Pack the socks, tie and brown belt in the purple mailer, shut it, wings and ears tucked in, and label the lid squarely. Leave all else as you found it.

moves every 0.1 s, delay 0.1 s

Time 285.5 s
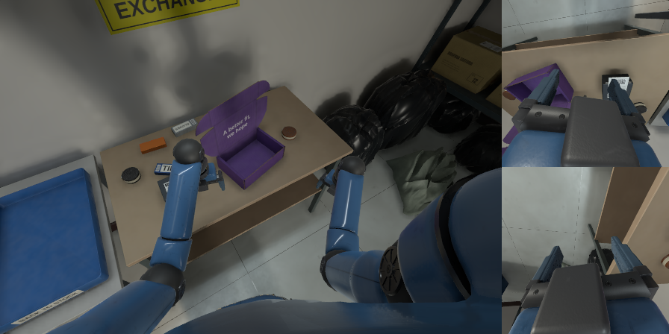C555 R581711361499599514424490565094e557655277 L464678346506599509402507479094e451648267

hold
B501499499
B505498497
B510496493
B515493489
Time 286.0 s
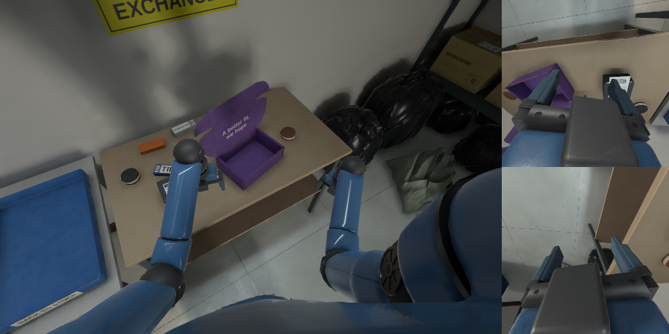C554 R581710362499599514424490565094e557655277 L464678347506599509402507479094e451648267

B520491486
B524489484
B527487482
B530486480
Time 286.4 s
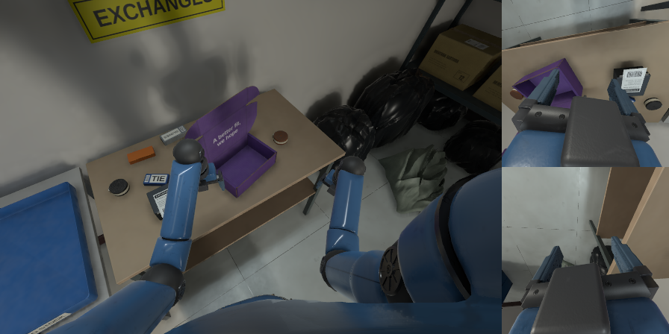C554 R581710361499599514424490565094e556655276 L464678347506599509402507479094e451648265

B532485478
B533484476
B534483476
B535484476
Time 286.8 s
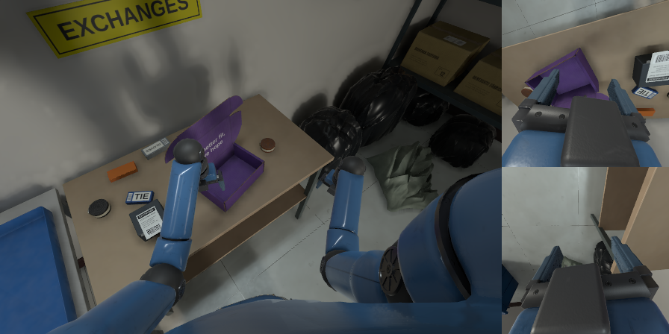C554 R581710361499599514424490565094e556655275 L464678347506599509402507479094e451648265

B535484476
B533484476
B531485478
B529487480
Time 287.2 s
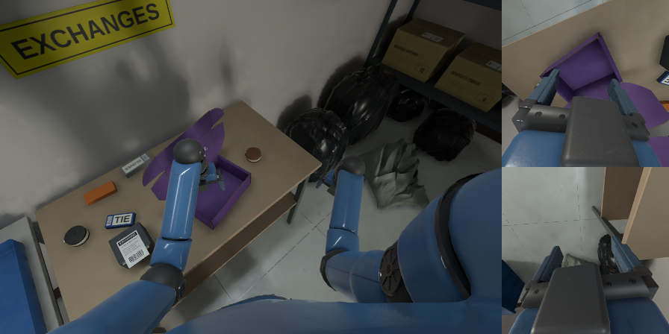C555 R581711361499599514424490565094e556655275 L464679346506599508402507479094e451648264

B526488482
B523489484
B519491487
R500499499 B514494490
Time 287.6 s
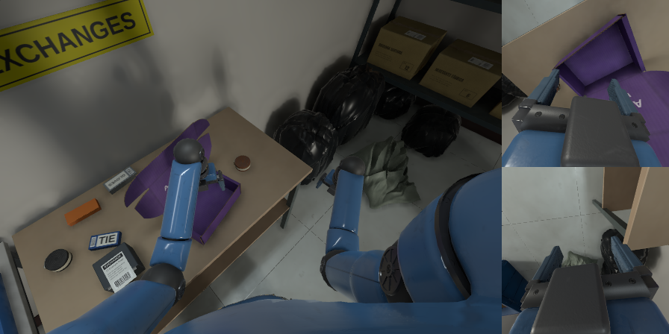C555 R581711361499599514425490565094e556655275 L464679346505599509402507479094e451648265

B509496494
B504498497
hold
hold
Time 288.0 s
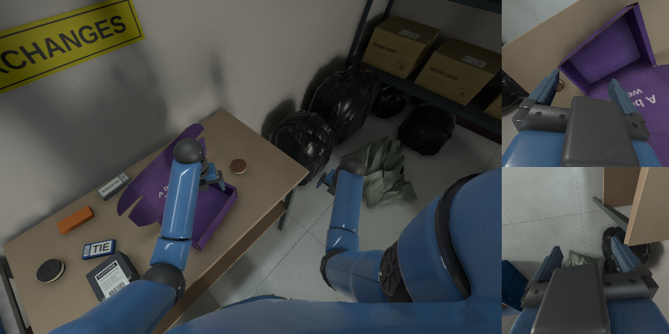C555 R581711361499599514425490565094e557655276 L464679346505599508402507479094e451648266

hold
hold
hold
hold
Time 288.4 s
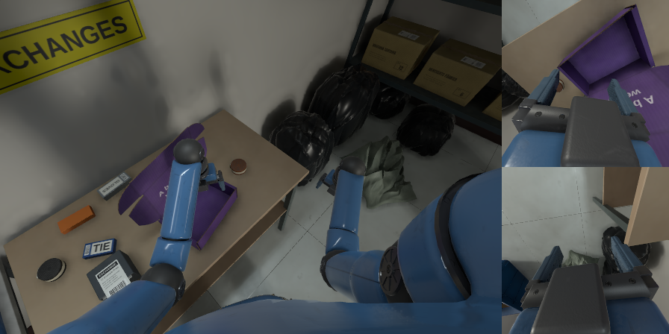C554 R581710361499599514424490565094e557655277 L464678347506599509402507479094e451648267

hold
hold
hold
R500502499e500503500 L500503499e500503500
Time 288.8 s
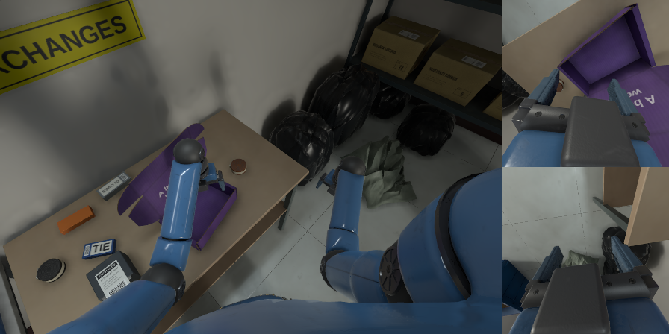C555 R581710361499599514425490565094e557655277 L464679347506599509402507479094e451648267

R500510500e500510500 L500510500e500510500
R500518500e500517500 L500518500e500517500
R500524501e500520500 L500523501e500521499
R500525500e500521500 L500525500e500521499
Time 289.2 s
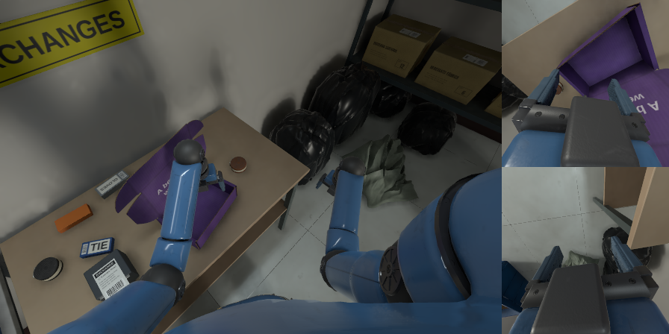C554 R581711361499599514425490565094e557654277 L464679346506599509402507479094e451647267

R500521500e500520500 L500522499e500521499
R500519500e500520500 L500519499e500520500
R500518500e500520500 L500517500e500520501
R500514500e500520500 L500514500e500519502
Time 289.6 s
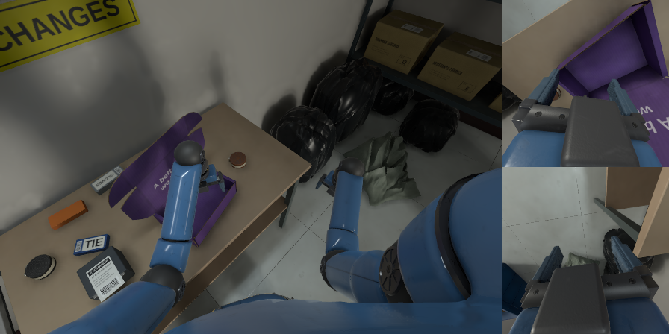C554 R581712361499599514424490565094e557654277 L464680346506599509402507479094e451647266

R500506500e500513500 Le500512502
hold
hold
R500500499
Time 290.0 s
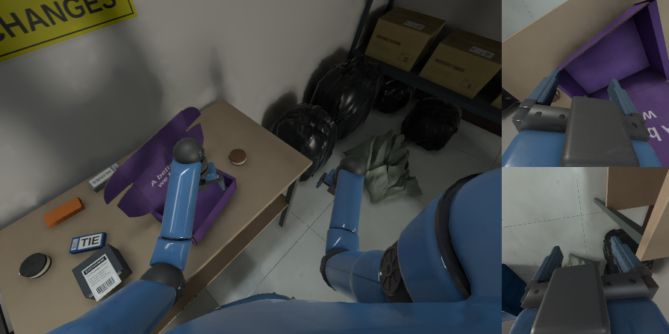C555 R581710361499599514425490565094e557655277 L464678346506599509402507479094e451648267

hold
R500500500500501500489 L500500501500500500483
R499499501500506502500 L500492505503500499500
R498497503500512504500 L499480510507500497500
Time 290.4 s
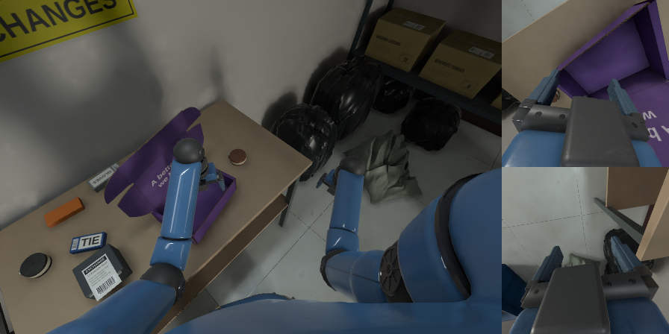C554 R581710361499599514426490566094e557655277 L464678347506599509402508479094e451648267

R496494505499520507500 L499467517511500495500
R495492506498527509500 L499456524515500493500
R495491506498530510500 L498449527518500493500
R495491507497530510500 L498445528519500493500
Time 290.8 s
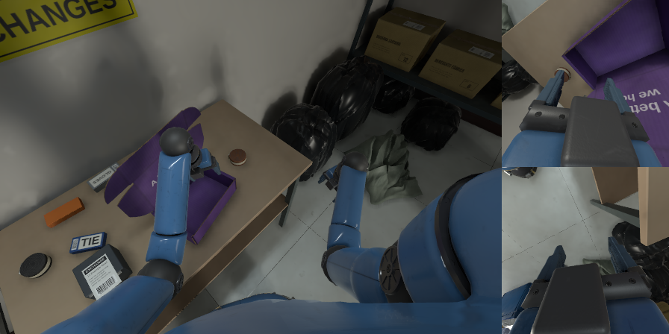C554 R579707364493599514454484587083e558654280 L463662356514595528404519482077e450646270

R495491507496530510500 L497444526519499492500
R495491507496530510500 L494443524518499491500
R495491507495530510500 L489442519518498491500
R495491506494530510500 L485442514518497491500
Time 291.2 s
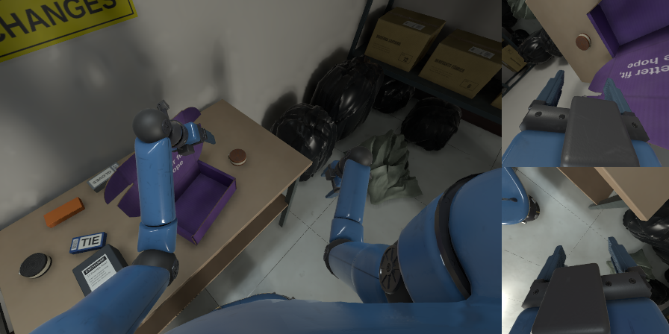C555 R577704367484598514500486599083e559653283 L461636367524581554407535489077e447643275

R495491507493530510500 L480449508515495491500
R495491506493530510500 L475458503512494491500
R495491507492530509500 L473470500508493492500
R495491507491529509500 L471482498503491492500
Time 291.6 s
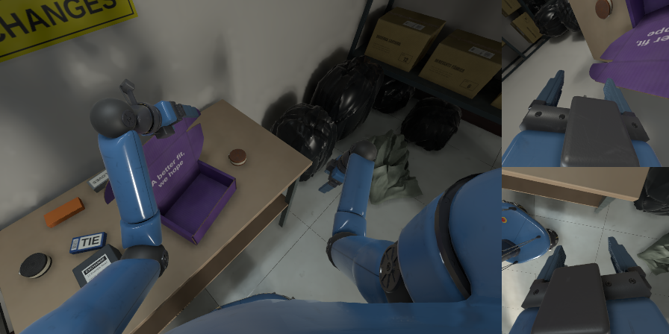C555 R575700370475596513546500589083e561651287 L451615370529564572414550490077e441641279

R494491507491529510500 L462496495498487490500
R495491507491529510500 L451508492494484489500
R495491506489529509500 L447520489491482489500
R495490507488528509500 L447529487488481490500
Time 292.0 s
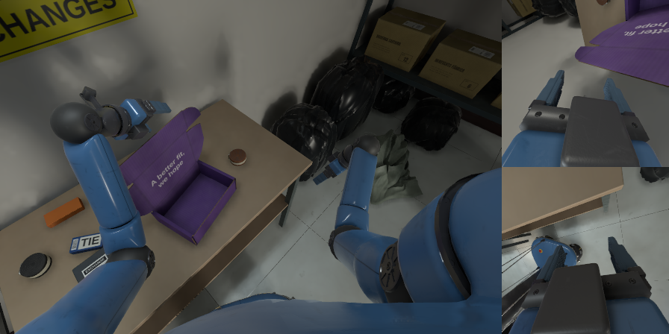C555 R572696373467593512579521558083e563649291 L433615367523563574426561471077e433641277

R495490507488528510500 L449534486487480491500
R496491507488528510500 L452535486487480492500
R496491507487528509500 L454536484486480493500
R495491506486528509500 L455537481486479493500
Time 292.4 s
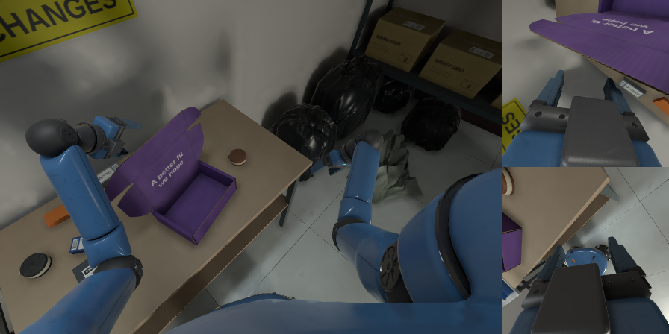C555 R570692376458590511590540515083e566647295 L411630361511575566449561439077e427643271

R495490507485527509500 L455538479486479495500
R495490507485527509500 L456538477486480496500
R495490507485527509500 L458538476487480497500
R495491506484526509500 L460539474487480499500
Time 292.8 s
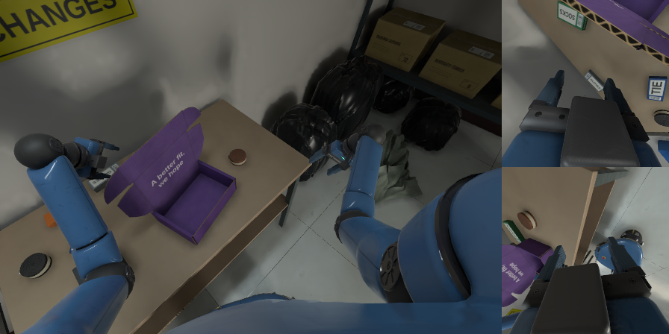C555 R568687379450586510580550467083e567645299 L391647351500587550477549416077e423645267

R495491506483525509500 L462539471487481501500
R495490507482525509500 L463539469488482502500
R495491507481525509500 L466541468488484503500
R495490507481525508500 L469541466487485504500
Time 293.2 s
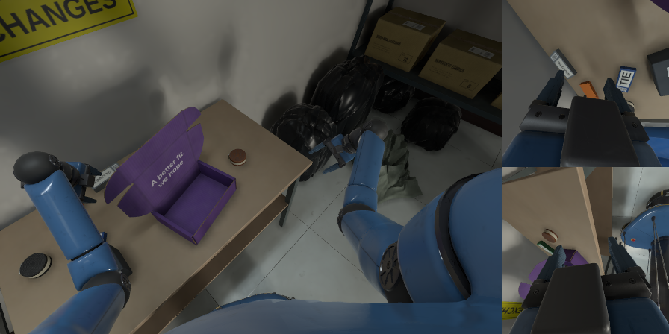C555 R566683382442581509553545428083e569642303 L374665338487594531503531405077e421646262

R495490506481525508500 L473542465486487506500
R495490506480524508500 L476542463486490507500
R496491506480523508500 L480541463487492508500
R496491507480522508500 L484539464487494508500
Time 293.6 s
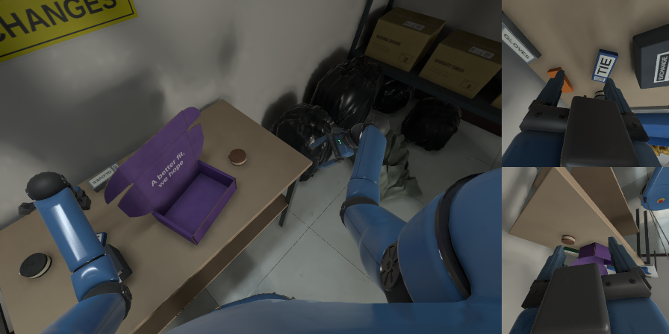C555 R564679385436576507516523404083e571639306 L362684322475597507519512403077e423649257

R497493505483518507500 L489530472489496507500
R498495503488513505500 L493521481493498505500
R499496502494507502500 L496511490496499502500
R500498501498502500500 L499504496
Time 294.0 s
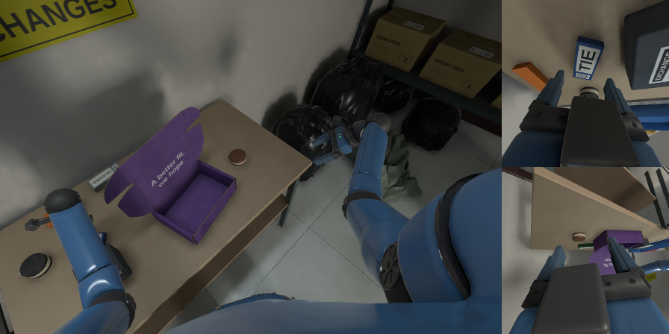C555 R562676387431572507491501400083e572637309 L358697311467594492524500403077e425651253

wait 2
L500499500
hold
L500500500
L498506501500501500500
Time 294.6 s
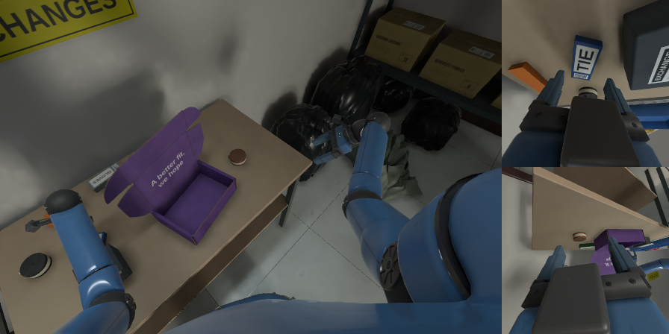C555 R562676387431572507490500400083e572636309 L357697311467594491524500403077e425651253

L495513501500502500496
L493521501
L492526501501501500500
L492524500
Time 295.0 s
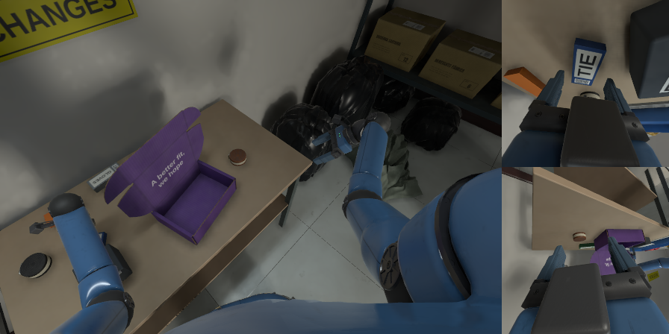C555 R562676387431572507490500400083e572636309 L355704311467594492522499402073e424651253

L494520499500501501496
L496516499
L497513499500500500496
L498508499
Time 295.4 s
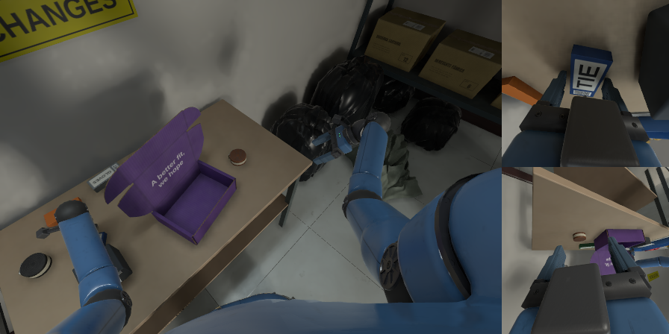C555 R562676387431572507490500400083e572636309 L353713311466594492521500402065e423650254

L499502500500500500496
hold
L500500500500500500496
hold
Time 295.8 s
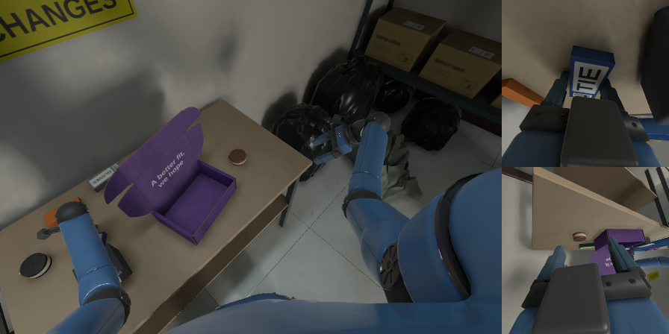C555 R562676387431572507490500400083e572636309 L352714311467594492521500402057e422650254

L500500500501500500496
hold
L501499499500500500496
hold
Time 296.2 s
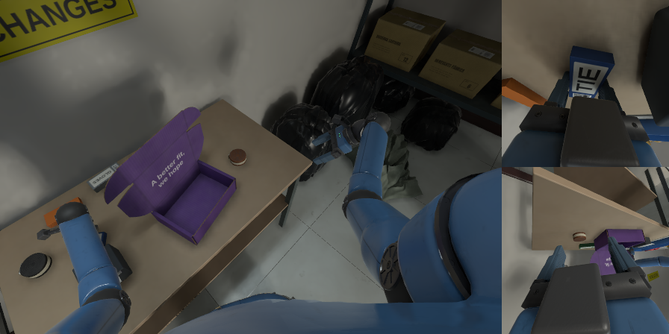C555 R562676387431572507490500400083e572636309 L352714311467594493521500402054e423650254

hold
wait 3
L499499501
hold
hold
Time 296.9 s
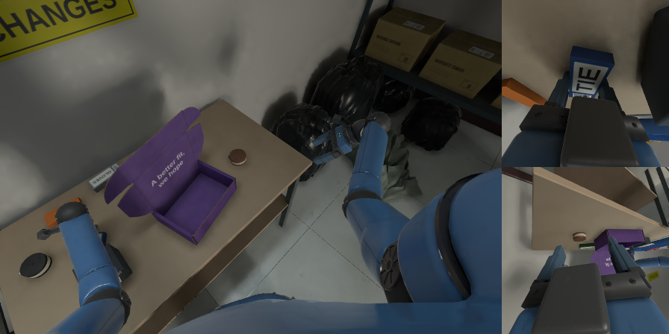C555 R562676387431572507490500400083e572636309 L352714311467594493521500402054e423650254

hold
L500489499
L501478499
L501471499501497499500
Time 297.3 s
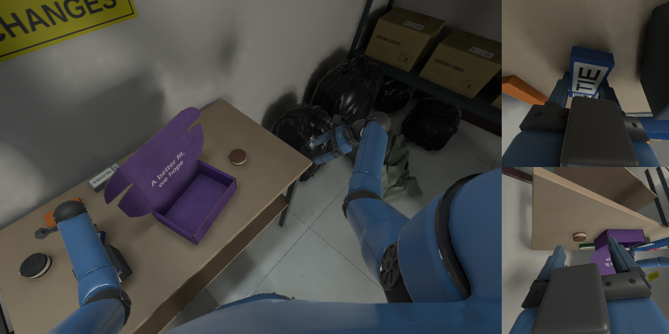C555 R562676387431572507490500400083e572636309 L352711311467594493521500402054e423650254

L501468500502492499500
L501475500503484497500
L503486499504477496500
L503493499506472495500
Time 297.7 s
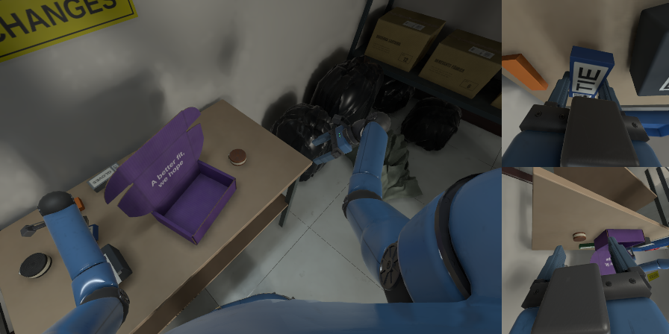C554 R562676388431572507490500400083e572636310 L353699311471595491538503408054e422650255

L504497499507470495500
L504498499506469496500
L505497500506468496500
L505497501506468496500
